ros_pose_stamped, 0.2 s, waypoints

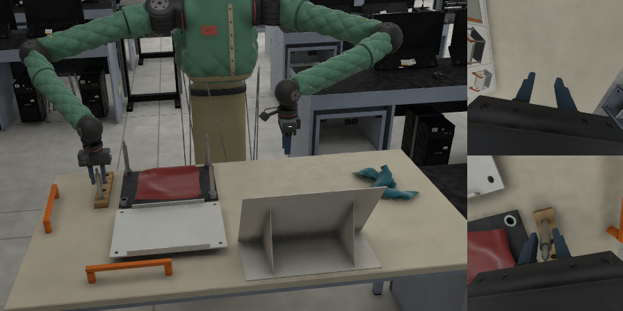R 643 -505 102, 1 0 -100, 0 -100 0, 28. L 734 173 227, 0 0 -100, -100 5 0, 38. Base. Camera 2310 -170 1029, -88 9 -46, 11 99 -2
right_pose: {position: {x: 0.6430, y: -0.5054, z: 0.1020}, orientation: {x: -1.000, y: -0.001, z: -0.004, w: 0.001}}
right_gripper: {position: 0.0284}
left_pose: {position: {x: 0.7338, y: 0.1731, z: 0.2273}, orientation: {x: -0.690, y: 0.724, z: -0.001, w: 0.001}}
left_gripper: {position: 0.0376}
base: {forward: 0.0000, left: 0.0000, turn_left: 0.000}

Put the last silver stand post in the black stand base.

right_pose: {position: {x: 0.6431, y: -0.5060, z: 0.1022}, orientation: {x: -1.000, y: -0.001, z: -0.003, w: 0.002}}
right_gripper: {position: 0.0000}
left_pose: {position: {x: 0.7339, y: 0.1731, z: 0.2273}, orientation: {x: -0.690, y: 0.724, z: -0.001, w: 0.001}}
